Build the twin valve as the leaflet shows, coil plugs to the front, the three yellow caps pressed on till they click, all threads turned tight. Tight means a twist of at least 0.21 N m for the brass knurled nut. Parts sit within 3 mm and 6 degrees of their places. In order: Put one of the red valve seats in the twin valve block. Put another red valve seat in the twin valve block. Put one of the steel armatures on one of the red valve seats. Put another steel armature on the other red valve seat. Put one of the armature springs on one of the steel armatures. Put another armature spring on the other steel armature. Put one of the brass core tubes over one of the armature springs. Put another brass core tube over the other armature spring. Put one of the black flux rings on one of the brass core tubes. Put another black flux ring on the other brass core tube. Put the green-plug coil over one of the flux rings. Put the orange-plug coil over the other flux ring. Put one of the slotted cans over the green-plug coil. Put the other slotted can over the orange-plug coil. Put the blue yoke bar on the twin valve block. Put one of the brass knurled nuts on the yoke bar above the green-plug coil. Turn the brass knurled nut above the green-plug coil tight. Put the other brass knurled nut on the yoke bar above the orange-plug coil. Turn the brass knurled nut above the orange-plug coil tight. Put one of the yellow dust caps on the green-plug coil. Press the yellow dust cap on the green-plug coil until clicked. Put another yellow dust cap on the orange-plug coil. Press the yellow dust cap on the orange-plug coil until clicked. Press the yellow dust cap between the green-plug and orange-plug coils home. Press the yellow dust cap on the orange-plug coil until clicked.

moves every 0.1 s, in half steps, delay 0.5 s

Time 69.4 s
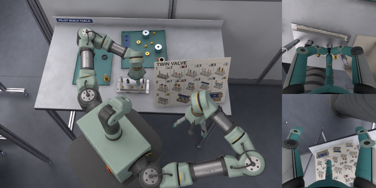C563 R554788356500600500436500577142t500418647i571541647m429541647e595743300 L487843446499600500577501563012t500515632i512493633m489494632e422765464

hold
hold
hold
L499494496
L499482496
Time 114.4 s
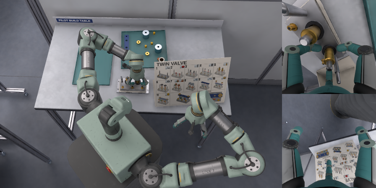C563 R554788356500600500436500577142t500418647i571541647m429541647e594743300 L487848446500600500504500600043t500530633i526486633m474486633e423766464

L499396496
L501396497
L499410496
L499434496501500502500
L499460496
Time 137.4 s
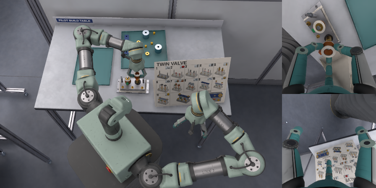C563 R554788356500600500436500577142t500418647i571541647m429541647e594743300 L487824446500600500505500600033t500523646i522487646m479488646e419762463

L501538497
L501538497
L500530496
L499520496
L499514496
L499514498t500488495i482509491m518508491
L499524498
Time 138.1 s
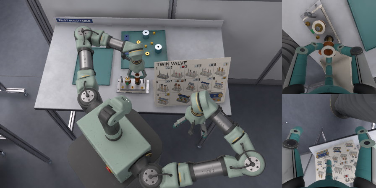C563 R554788356500600500436500577142t500418647i571541647m429541647e594743300 L488829446499600499505501600033t500523646i522487646m479488646e420764463

L499534498
L499540498
L499536498
L499524498
L499512496
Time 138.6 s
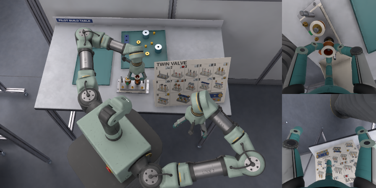C563 R554788356500600500436500577142t500418647i571541647m429541647e594743300 L487833446499600499505501600033t500523646i522487646m479488646e420765463

hold
hold
hold
hold
hold
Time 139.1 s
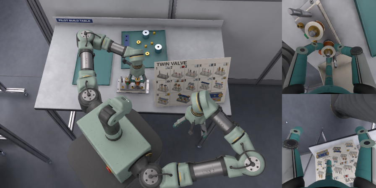C563 R554788356500600500436500577142t500418647i571541647m429541647e594743300 L488839446499600499505501600033t500523646i522487646m479488646e420769463

L499500498
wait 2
L499500498t500491497i486507494m514506494
Lt500497499i495502498m505502498
Lt500501500i501500500m499500500
Lt500502500i502499500m498499500
Lt500503500i502499500m498499500
Lt500504500i503498500m497498500
hold
Lt500503500i501499500
Lt500503500m499499500
Lm499499500
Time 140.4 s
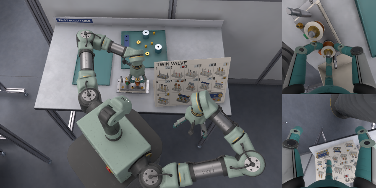C563 R554788356500600500436500577142t500418647i571541647m429541647e594743300 L487840446499600499505501600038t500525646i525486646m477487646e420769463

L499494498
L497482499
L496464500
L482438503499508498500i501500500e478466498
L463416510499520498500
L432408523499542498500
L401412533500564500500
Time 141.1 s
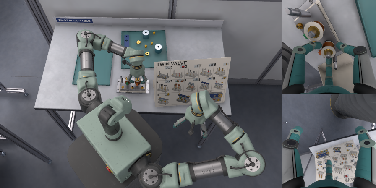C563 R554788356500600500436500577142t500418647i571541647m429541647e594743300 L487840446499600499505501600046t500531646i527485646m473484646e420769463

L379428542500584500500
L366446547500598500500
L362462549500606500500
L360472550500610500500
L362478549502612499500
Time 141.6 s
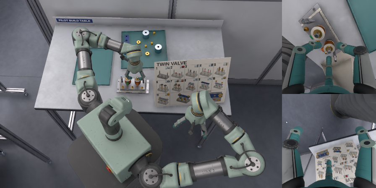C563 R554788356500600500436500577142t500418647i571541647m429541647e594743300 L482828449500600499517501599046t500531646i528485646m473484646e410762461

L360480550502614499500
L359480550503612501500
L356480549503606501500e415526422
L362482547501594502500e429522430
L375484542501578502500
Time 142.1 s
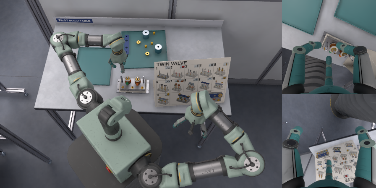C563 R554788356500600500436500577142t500418647i571541647m429541647e594743300 L460820457500600499566500575047t500531646i528485646m473484646e389762452

L399494534501558502500
L426504525501538502500
L454506514501522502500
hold
hold
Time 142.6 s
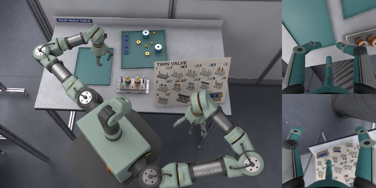C563 R554788356500600500436500577142t500418647i571541647m429541647e594743300 L431816468501600500599500511047t500531646i528485646m473484646e368768434

hold
hold
hold
B501500497
B503501488
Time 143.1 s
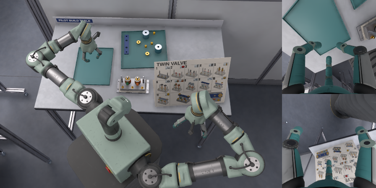C563 R554788356500600500436500577142t500418647i571541647m429541647e594743300 L419817472500600500599500489047t500531646i528485646m473484646e364768430

B506502474
B510503458
B513504445
L504498499500500500500 B516505435
B517505427
B519505421
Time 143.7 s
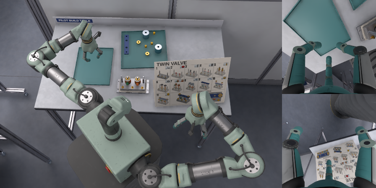C563 R555788354500600500437500578142t500418647i571541647m429541647e594743299 L422817474500600500599500487047t500531646i528485646m473484646e365768431

B519505418
B520505418
B519505421
B518504427
B515504436
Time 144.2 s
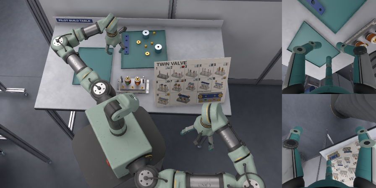C563 R564788339500600500457500590142t500418647i571541647m429541647e589743275 L463817486500600500593500464047t500531646i528485646m473484646e399768459

B512503447
B509503459
B506502473
hold
hold
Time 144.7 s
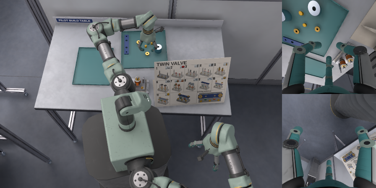C563 R571788320500600500482500598142t500418647i571541647m429541647e578743251 L511817488500600500581500441047t500531646i528485646m473484646e442768478

hold
hold
hold
hold
L495488504500496500500t500507500i506496500m493497500
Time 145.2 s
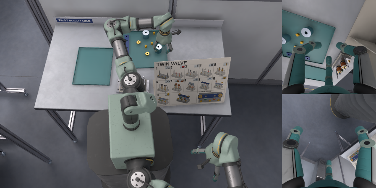C563 R571788313500600500490500600142t500418647i571541647m429541647e573743245 L525817486500600500576500435047t500531646i528485646m473484646e456768481

L489482515500490500500
L478484541500472500500
L468494565500452500500
L459506585500428500500
L454514596500410500500e487514494
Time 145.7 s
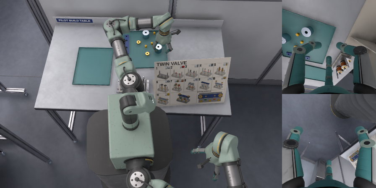C563 R571788313500600500490500600142t500418647i571541647m429541647e573743245 L525817486500600500576500435047t500531646i528485646m473484646e456768481

L454516596502400499500e490516496
L456516593502394499500e497522497
L458516588503394501500e502518499
L459516585503392501500e507516501
L460516583501394502500e512516502
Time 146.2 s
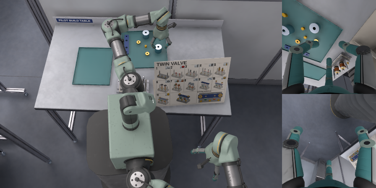C563 R571788313500600500490500600142t500418647i571541647m429541647e573743245 L521816496500600500590500455061t500538646i534481646m466481646e453768481

L460516583502394499500
L460516583502394499500
L461520585502392499500
L459526585500392500500
L458534588500394500500e542512513
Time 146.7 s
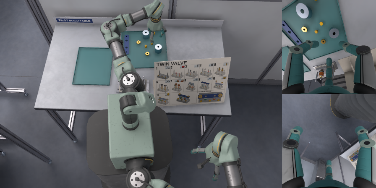C563 R571788313500600500490500600142t500418647i571541647m429541647e573743245 L513820513500600500598500522061t500538646i534481646m466481646e452771480

L459548585501400502500
L461560580503410501500
L469568562503434501500
L478568541503458501500
L486558523502478499500
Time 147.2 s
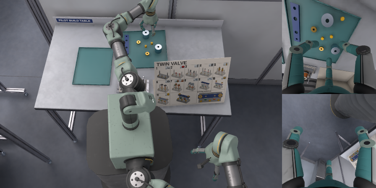C563 R571788313500600500490500600142t500418647i571541647m429541647e573743244 L506824529500600499561500579061t500538646i534481646m466481646e455773481

L493546509
L496528501502496499500
hold
hold
hold
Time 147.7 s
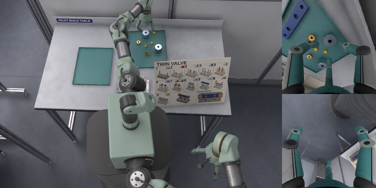C563 R571788313500600500490500600142t500418647i571541647m429541647e573743244 L500836542499600499517501599061t500538646i534481646m466481646e463776483

hold
hold
hold
hold
L498494494
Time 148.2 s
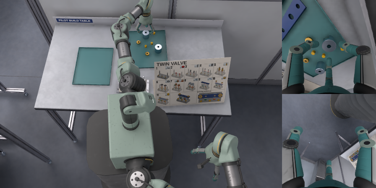C563 R571788313500600500490500600142t500418647i571541647m429541647e573743244 L500841543500600500514500599061t500538646i534481646m466481646e464777483

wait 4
L499514496500498500500e506512498
L499530496500494500500
L499540496
L499538498
L499526498
hold
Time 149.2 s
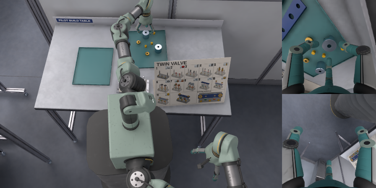C563 R571788313500600500490500600142t500418647i571541647m429541647e573743244 L500841543500600500514500599061t500538646i534481646m466481646e464777483

hold
hold
hold
L499496496500482500500
L497496497500464500500
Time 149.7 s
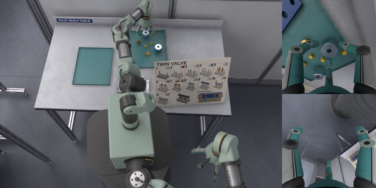C563 R571788313500600500490500600142t500418647i571541647m429541647e573743244 L500848543499600500512500599061t500538646i534481646m466481646e465780483

L497496497502446499500
L497496497502438499500e501512497
L498498494502436499500
L499496496500442500500
L499498496500458500500
hold
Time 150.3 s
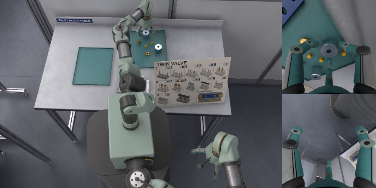C563 R571788313500600500490500600142t500418647i571541647m429541647e573743244 L500849543500600500499500600061t500538646i534481646m466481646e465780483

hold
hold
L496496495
hold
hold
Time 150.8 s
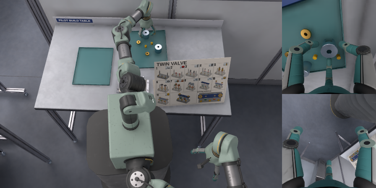C563 R571788313500600500490500600142t500418647i571541647m429541647e573743244 L500849543500600500466500594061t500538646i534481646m466481646e465782482

hold
Lt500497500i497502500m503501500
Lt500496500i496502500m504502500
Lt500496500
Lt500496500i496502500m504502500
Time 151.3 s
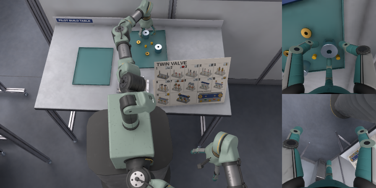C563 R571788313500600500490500600142t500418647i571541647m429541647e573743244 L500849543500600500464500593061t500538646i534481646m466481646e465782482

Lt500496500i496502500m504502500
Lt500496500
Lt500496500i496502500m504502500
Lt500496500i496502500m504502500
Lt500501500i499501500m499500500
Lt500496499i494504498m506504498
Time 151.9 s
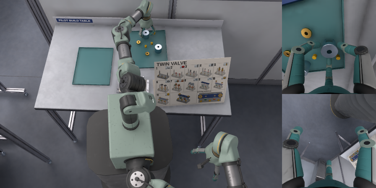C563 R571788313500600500490500600142t500418647i571541647m429541647e573743244 L500849543500600500464500593049t500532646i528484646m472484646e465782482

Lt500490497i488507495m513508495
Lt500485494i483510492m518510492
L499494496t500486495
L499482496
L499464496
L498438490500504500500m516510493
L496416480500512500500
L494394459499530498500e457478494
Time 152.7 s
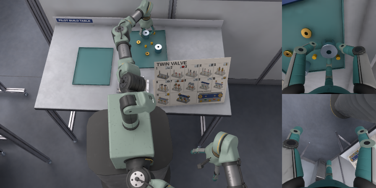C563 R571788313500600500490500600142t500418647i571541647m429541647e573743244 L500849543500600500464500593042t500528646i525486646m475485646e465782482

L491380439500548500500e439468488
L488376421500564500500e429462483
L487378408500576500500e425448480
L487382398500586500500e424440477
L486388391500594500500e430440476
